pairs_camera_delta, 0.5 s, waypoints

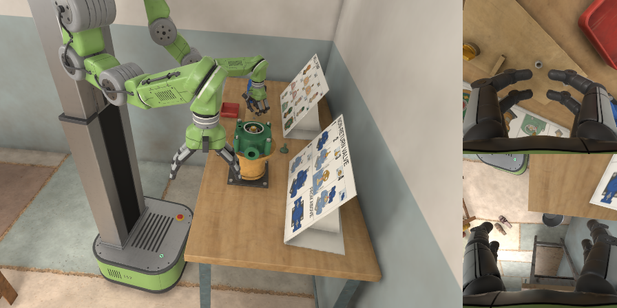R -65 46 787, -5 79 61, 100 1 7, 126, tips 18 -82 142, 18 82 142, -18 82 142, -18 -82 142. L 130 -211 1559, 4 75 66, -56 -54 63, 21, tips 19 19 131, 18 -19 131, -18 -19 131, -18 19 131. Base. Camera 836, 5 -78 -62

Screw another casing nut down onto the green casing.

R: position x=+0 y=+0 z=+0 thumb thumb_x=+0 thumb_y=-1 thumb_z=+0 index index_x=+0 index_y=+0 index_z=+0 middle middle_x=+0 middle_y=+0 middle_z=+0 ring ring_x=+0 ring_y=+0 ring_z=+0 | L: position x=+1 y=+22 z=+17 rotation rx=+0.4 ry=+1.2 rz=+0.7 grip=-1 thumb thumb_x=+0 thumb_y=-2 thumb_z=+0 index index_x=+0 index_y=+1 index_z=+0 middle middle_x=+0 middle_y=+2 middle_z=+0 ring ring_x=+0 ring_y=-1 ring_z=+0 | base forward=+0 left=+0 turn_left=+0.0
